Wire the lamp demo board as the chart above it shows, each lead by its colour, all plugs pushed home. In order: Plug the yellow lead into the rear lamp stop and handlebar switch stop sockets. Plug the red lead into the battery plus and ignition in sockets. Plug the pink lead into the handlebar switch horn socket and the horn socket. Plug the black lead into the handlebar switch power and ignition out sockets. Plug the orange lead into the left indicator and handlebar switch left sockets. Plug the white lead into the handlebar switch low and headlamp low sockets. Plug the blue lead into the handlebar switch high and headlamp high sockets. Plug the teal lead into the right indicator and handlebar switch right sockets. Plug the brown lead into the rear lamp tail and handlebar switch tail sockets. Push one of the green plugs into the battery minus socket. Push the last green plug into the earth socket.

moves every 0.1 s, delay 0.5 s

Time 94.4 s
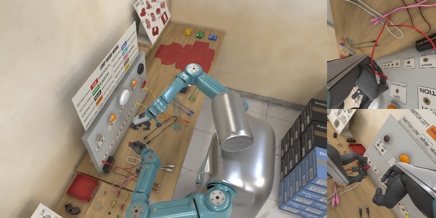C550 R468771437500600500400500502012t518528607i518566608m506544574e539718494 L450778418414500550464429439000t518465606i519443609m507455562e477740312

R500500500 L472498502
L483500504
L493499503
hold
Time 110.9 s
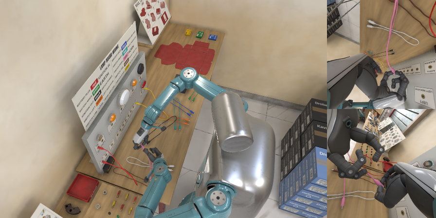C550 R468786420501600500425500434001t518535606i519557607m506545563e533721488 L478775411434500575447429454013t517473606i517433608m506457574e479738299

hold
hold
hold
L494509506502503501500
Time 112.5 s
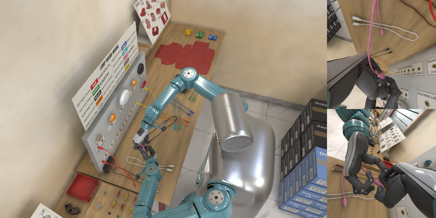C550 R469786421501600500425500434001t518535606i519557607m506545563e534721488 L471784420441493580446429454013t517473606i517433608m506457574e480746304

Li500505500
Li500505500
Lt500498500i500505500
Lt500498500i501505500
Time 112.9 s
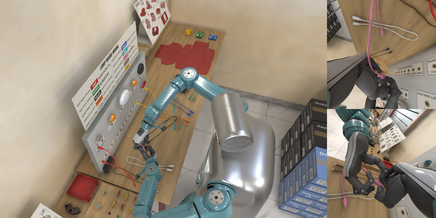C550 R469786420501600500425500434001t518535606i519557607m506545563e534721489 L471784420441493580446429454012t517473606i517434608m506457574e480746304

Lt500497500i501505500
Lt500497500i500499500
L499500500t501496498i501505497m500500499
Lt501489494i502512492m500500497
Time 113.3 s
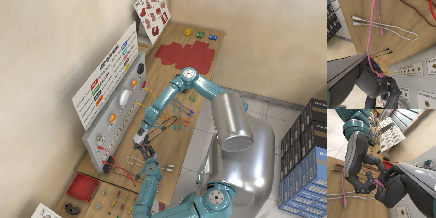C550 R469786421501600500425500434001t518535606i519557607m506545563e534721489 L471784420441493580446429454005t518468606i518440608m507457574e480746304

Lt502483490i504518488
Lt502483490m500500497
Lt502482490i504519488m500500497
Lm500500497
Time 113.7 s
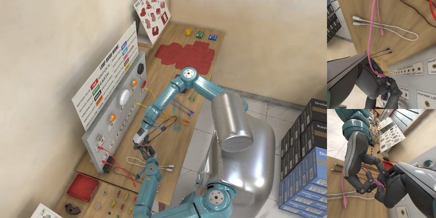C550 R469786421501600500425500434001t518535606i519557607m506545563e534721489 L471784420441493580446429454002t518466606i519442608m507457574e480746304

Li504519487m500500497
Lm500500497
Rt502505498
Rt501502499i500497498 Lm500500497
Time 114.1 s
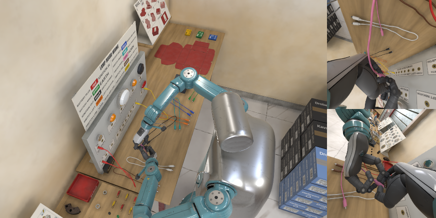C550 R469786420501600500425500434000t518535606i519557607m506545563e534721488 L471784420441493580446429454000t518465606i518443608m507457571e480746304

Rt500499500i500501500
hold
R500500500t500498500i500502500 Lm500499498
Rt500497501i500502500
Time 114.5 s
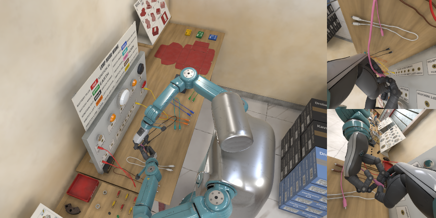C550 R469786420501600500425500434000t518535606i519557607m506545563e534721488 L471784420441493580446429454000t518465606i519443608m507457567e480746304

Rt500496500i500504500
Rt500495501i499508500m500499505
Ri498509500m500498507
Rt500498500i499505500m500498508
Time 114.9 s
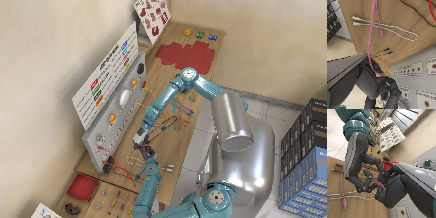C550 R469786420501600500425500434003t518534606i519558607m506545563e534721488 L470784420441493580446429454000t518465606i519443608m507456564e480746304

Rt500499500i500501501m500500506
Rm500501504
R500499500i500499500
R501490501
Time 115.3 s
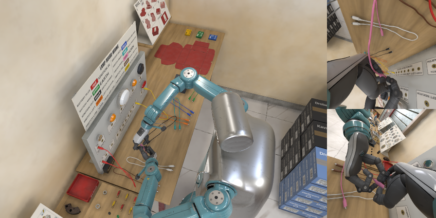C550 R469786420501600500425500434011t518529607i518566607m506543567e534721488 L470784420441493580446429454000t517465606i519443609m507456563e480746304

R502477502m500500501e504487503
R508479509500502500500e510484508 L506501492
R516491518500504500500 L512503480500499500500
R518516518500510500500 L502509471500494499500
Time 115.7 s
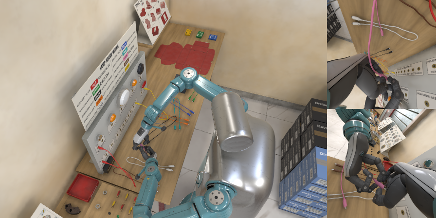C550 R469786420501600500425500434013t518528607i518567608m506543573e534721488 L470784420441493580446429454000t517465606i519443609m507456563e480746304

R515543509500517499500 L484516468498487498500
R511558502500521499500 L473518472497484497500
R510561500500522500500 L472516478497484497500
R510557499500522501500 L482511487498488498500
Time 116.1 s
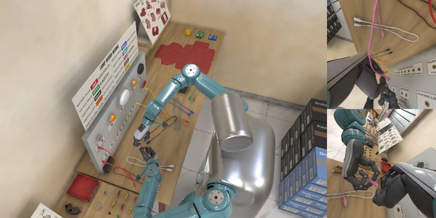C550 R472779425500600500423500436013t518528607i518567608m506543574e538716492 L473785416440493580446429454000t517465606i519443609m507456563e481747300

R510551499500522501500 L493504495
R508541500501518501500
R505531500501512501500e500525492
R503519500500507500500 Le497496502
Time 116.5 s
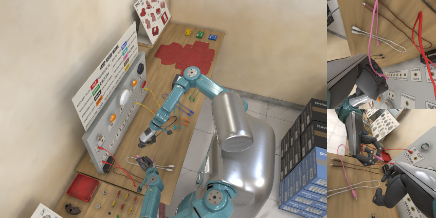C550 R478801427501600500408501461013t518528607i518567608m506543574e539729494 L463792404425498566454430446000t517465606i519443609m507456563e486751293

R501508500500503500500
R500501500
hold
hold
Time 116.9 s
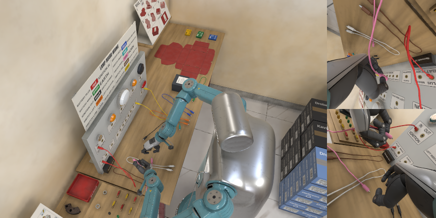C550 R481819427500600500401500485013t518528607i518567608m506543574e540745490 L461793402422499562456429444000t517465606i519443609m507456563e486751293

hold
hold
R500499500
hold
hold
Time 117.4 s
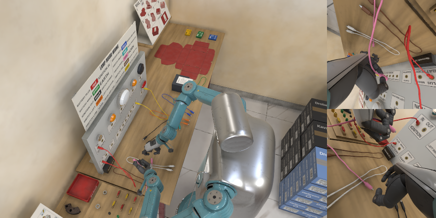C550 R481821427500600500401500488013t518528607i518567608m506543574e540747490 L461793402422499562456429444000t517465606i519443609m507456563e485750293

R499510497
R498521494500501500500
R499526494
R499525496500502500500
R500520497e499511492
R500515499e499506494
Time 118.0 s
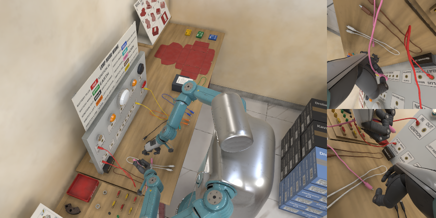C550 R481822426500600500401500488013t518528607i518567608m506543574e540748489 L461793402422499562456429444000t517465606i519443609m507456563e485750293

R500508500
hold
hold
Rt500502500i500498501
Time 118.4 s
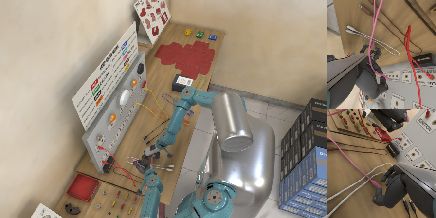C550 R481833424501600500400501490013t518528607i518567608m506543574e539754485 L461793402422499562456429444000t517465606i519443609m507456563e485750293

Rt500505500i500496501 Lt503482490i504519486m500499500
hold
Ri500496500
Ri500496500
Rt500501500i500496501
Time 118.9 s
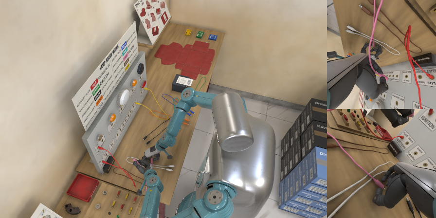C550 R481834424500600500400500490012t518528606i518566607m506543574e539755484 L461793402422499562456429444000t517465606i519443609m507456563e486750293

Rt500502500i500496501
Rt500503500i500496501
Rt500503500i501495500
Rt500500499i500498499
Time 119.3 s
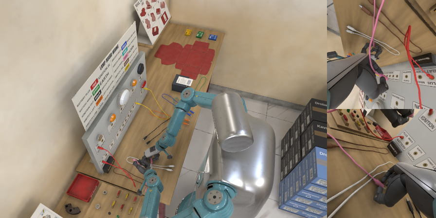C550 R480834424500600500400500490005t518533606i518562607m506543574e539755484 L461793402422499562456429444001t518465606i518443608m507455563e486750293

Rt501506496i501493496m500500498
Rt501512493i502489493m500500497
R501501500t502514492i503488493m500500497
R501494500t502514493i503487494m500500497
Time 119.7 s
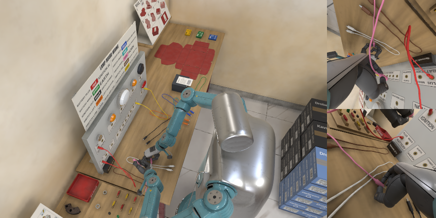C550 R480834424500600500400500490002t518534607i518558608m506543574e539755484 L461793402422499562456429444001t518465606i518443608m507455563e486750293

R501485500m500500497
R499474501500499500500i503487493m500500497
R499465501500497500500m500500497 L499498500499498499500
R497455502500494500500e497469512 L496492498498492496500
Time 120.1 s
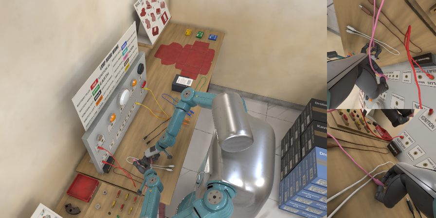C550 R481834424500600500400500490000t518536605i519557606m506543571e539755484 L461793402422499562456429444001t518465606i518443608m507455563e486750293

R494448504500491500500m500500497e497460513 L493483496496485493500
R490445506500489500500 L489476493493478490500
R488444508500488500500m500500497 L486470491492473488500
R487444509500488499500 L486468490492470486500
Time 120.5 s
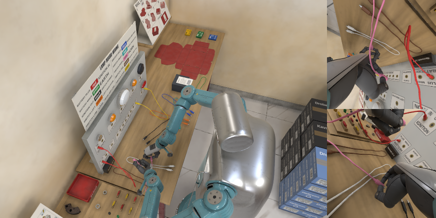C550 R481824425500600500401500488000t518536605i519557607m506544568e539749488 L461792402421500562457429444001t518465606i518443608m507455563e485750293

R487446508500488499500 L486468490492470486500
R489452507500488500500m500501499e504465503 L488472491494474488500
R491460506500488500500 L491478493496480490500
R493469505500491500500 L494487496498488494500t503484491i504517487
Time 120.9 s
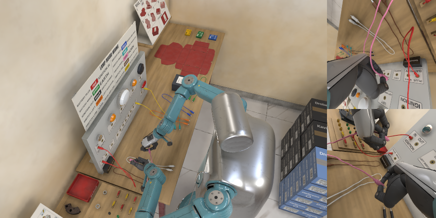C550 R477801427499600500404499473000t518537605i519557607m506544565e539732493 L456783398408516535465430438001t518465606i518444608m507455563e480742300

R494477503500494500500 Lt503486492i504516489m500500499
R497488502 Lt503490495i503512492
R499497500500499500500 L500500500t502493497i502510494
hold
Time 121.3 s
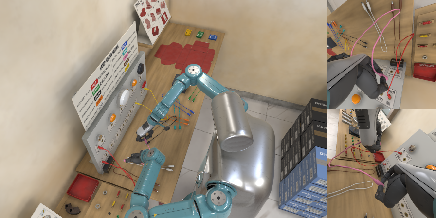C550 R472780430500600500410500456000t518537605i519557607m506544563e541718495 L451773393406534498476429434001t518465606i518444608m507455563e476734311

hold
R500500500
Lt500491496i502510493
Li502511493
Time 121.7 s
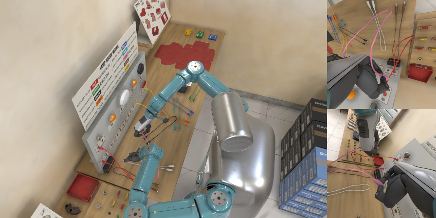C550 R470774431499600500413500451000t518537605i519557607m506545563e541715495 L451771392407536494477429433001t520465606i518444608m507455562e475733312

Lt500491495
Rt502512494i503487491 Lt500490495i502511492 B500497500
B500489500
Li500513491 B500480500
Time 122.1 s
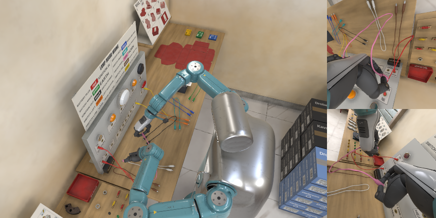C550 R470774431499600500413500451000t518537605i519557607m506545563e541715495 L451771392407536494477429433001t520465606i518444608m507455562e475733312

Lt502489494i495512491 B500470500
Lt503492496i495509493 B500461500
Li498510493 B500454500
B500448500
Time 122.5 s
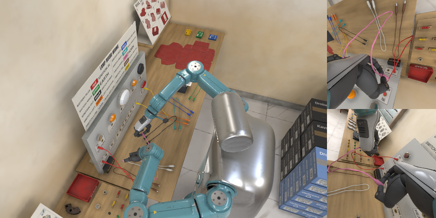C550 R471774432500600500413500451000t518536605i519557607m506545563e542715497 L451772394407536494477429433000t518465606i526445608m507455562e476733314

Lt502491496 B500442500
B500438500
Lt501490496 B500435500
Lt501490495i502511493 B500434500
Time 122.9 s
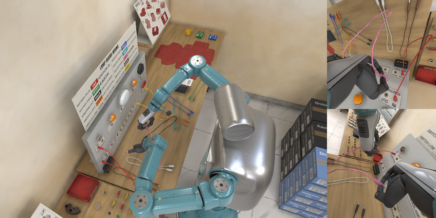C550 R476774448499600500413500451000t518536605i519557607m506545563e547715513 L456771410407536494477429433002t518466606i519444608m507455562e481733329

Lt501489495 B500435500
Li501512492 B500437500
Li497512491 B500440500
Lt502488494 B500445501
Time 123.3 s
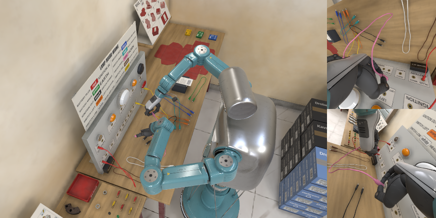C550 R485774475499600500413500451000t518536605i519557607m506545563e556715539 L465771436407536494477429433002t519466606i519444608m507455562e490733356

B500451501
Lt502488494 B500458500
Lt502487494 B500466500
Li502513491 B500475500
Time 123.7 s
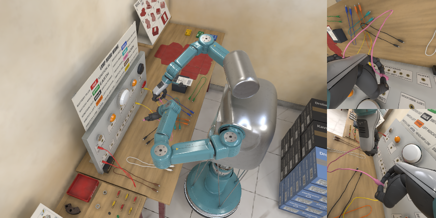C550 R495774502499600500413500451000t518536605i519557607m506545563e566715566 L475771463407536494477429433001t518466606i521444608m507455562e500733383

Lt502487493 B500485500
Lt502486493i502514491
Li503514491
hold
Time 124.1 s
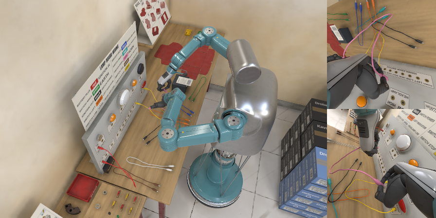C550 R501774521499600500413499451000t518536605i519557607m506545563e572715584 L481771482407536494477429433001t519466606i520444608m507455562e506733401

Lt502485492i503515490
hold
Lt501484491
hold
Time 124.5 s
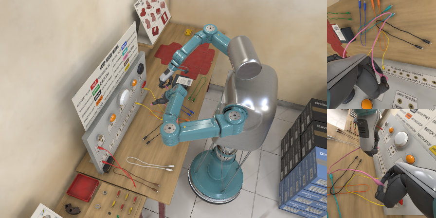C550 R502774524499600500413500451000t518536605i519557607m506545563e573715588 L482771485407536494477429433001t519466606i519444608m507455562e507733405

hold
Lt501487493i503513491
hold
hold
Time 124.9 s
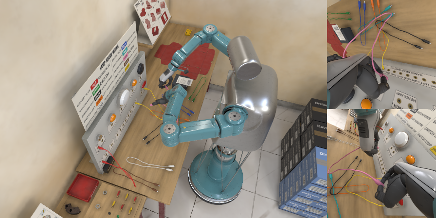C550 R502774524499600500413500451000t518536605i519557607m506545563e573715588 L482771485407536494477429433001t520466606i519444608m507455562e507733405

hold
R498514502t501512495i503486490 L501513501501503502500
R496529504 L502529501502506504500
R495540505 L502543501503509507500t500486492i503514490
R495543506 L501551502504511509500
R496539505e496518497 L494555505504513510500t501485492i504515490
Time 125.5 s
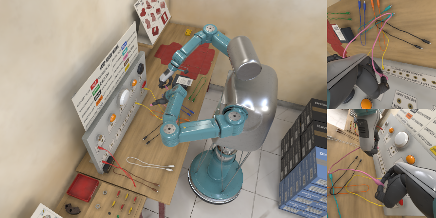C550 R502774524499600500413500451000t518536605i519557607m506545563e573715588 L482771485407536494477429433001t520466606i519444608m507455562e507733405

R497529504 L484553509503514510500t501483490i503517488
R498515502 L468542512503514510500t501481489i504518487
L456529515504513510500e503511505
L452517516503511508500
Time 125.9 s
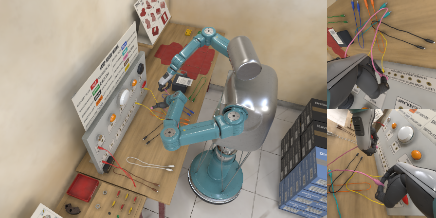C550 R500787525500600500413500451000t517536605i519556607m506545563e571724587 L482785486404529504476430433001t520466606i519444608m507455562e510744400

L455510515502509506500
L464504512501506504500
L474502509
L485499505
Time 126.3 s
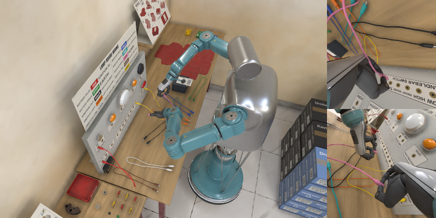C550 R499797527500600500413500451000t517536605i519556607m506545563e570727587 L473804491404513524474430434001t519465606i519444608m507455562e513753400

hold
hold
hold
hold
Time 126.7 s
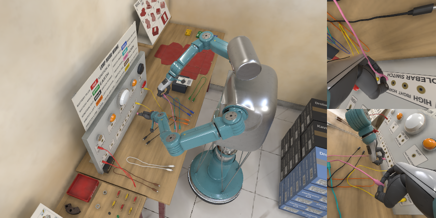C550 R499797527499600500413500451000t517536605i519556607m506545563e570727587 L456808498406505534472429435001t518465606i519444608m507455562e512754407

hold
L497500502500501500500
L494501503
L493501503500502500500
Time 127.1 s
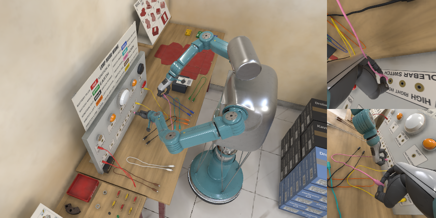C550 R499797527499600500413500451000t517536605i519556607m506545563e570727587 L453808498406505534472429435001t518465606i519444608m507455562e512754407

Rt503512495 L494500502
L495500502
L496501502
L496501501
